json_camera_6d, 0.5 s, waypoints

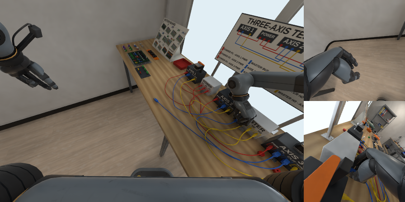R 480 104 565, 6 66 75, 39 68 -62, 10, tips 17 33 123, 25 59 124, 6 60 124, -14 43 56. L -397 -62 401, 25 61 75, 88 18 -44, 19, tips 17 -29 123, 25 -65 124, 6 -65 124, -13 -40 67. Base. Camera 556, 0 -62 -78
{"right": {"position": [0.480, 0.104, 0.565], "rotation": [0.920, -0.326, 0.218, 0.388, 0.678, -0.624], "gripper": 0.010, "thumb": [0.017, 0.033, 0.123], "index": [0.025, 0.059, 0.124], "middle": [0.006, 0.060, 0.124], "ring": [-0.014, 0.043, 0.056]}, "left": {"position": [-0.397, -0.062, 0.401], "rotation": [0.406, -0.770, 0.493, 0.880, 0.182, -0.439], "gripper": 0.019, "thumb": [0.017, -0.029, 0.123], "index": [0.025, -0.065, 0.124], "middle": [0.006, -0.065, 0.124], "ring": [-0.013, -0.040, 0.067]}, "base": [0.000, 0.000, 0.000]}

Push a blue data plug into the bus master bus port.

{"right": {"position": [0.487, 0.102, 0.567], "rotation": [0.919, -0.336, 0.206, 0.388, 0.681, -0.621], "gripper": 0.000, "thumb": [0.023, 0.068, 0.107], "index": [0.023, 0.041, 0.117], "middle": [0.006, 0.043, 0.116], "ring": [-0.013, 0.043, 0.056]}, "left": {"position": [-0.397, -0.062, 0.401], "rotation": [0.406, -0.770, 0.493, 0.880, 0.182, -0.439], "gripper": 0.018, "thumb": [0.017, -0.030, 0.123], "index": [0.025, -0.064, 0.124], "middle": [0.006, -0.065, 0.125], "ring": [-0.013, -0.040, 0.066]}, "base": [0.000, 0.000, 0.000]}
